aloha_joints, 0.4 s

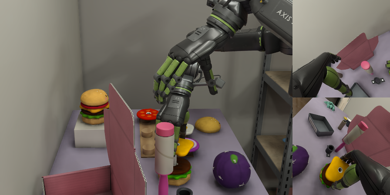R joints 76 47 -84 111 -111 54 -163, 471 -93 113, 0 0 -100, 64 77 0, 82, tips 15 -3 125, 21 95 127, 4 93 125, -13 92 121, -27 92 108. L joints 100 32 -70 97 68 -97 60, 533 114 351, 0 0 -100, -100 0 0, 96, tips 15 12 123, 21 -106 124, 4 -106 125, -13 -107 122, -28 -104 102. Torso joints 412. Base. Camera 793 759 611, -24 -90 -37, -97 26 1
[1.747, 0.559, -1.222, 1.697, 1.188, -1.699, 1.044, 1.00, 0.015, 0.012, 0.123, 0.021, -0.106, 0.124, 0.004, -0.106, 0.125, -0.013, -0.107, 0.122, -0.028, -0.104, 0.102, 1.318, 0.815, -1.459, 1.936, -1.936, 0.935, -2.848, 0.85, 0.015, -0.003, 0.125, 0.021, 0.095, 0.127, 0.004, 0.093, 0.125, -0.013, 0.092, 0.121, -0.027, 0.092, 0.108, 0.412, 0.000, 0.000, 0.000]

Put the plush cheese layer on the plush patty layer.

[1.747, 0.559, -1.223, 1.696, 1.188, -1.698, 1.044, 1.00, 0.015, 0.012, 0.123, 0.021, -0.106, 0.124, 0.004, -0.106, 0.125, -0.013, -0.107, 0.122, -0.028, -0.104, 0.102, 1.282, 0.809, -1.473, 1.912, -1.969, 0.900, -2.856, 0.70, 0.014, 0.012, 0.126, 0.021, 0.094, 0.127, 0.004, 0.086, 0.125, -0.013, 0.090, 0.122, -0.027, 0.094, 0.107, 0.412, 0.000, 0.000, 0.000]
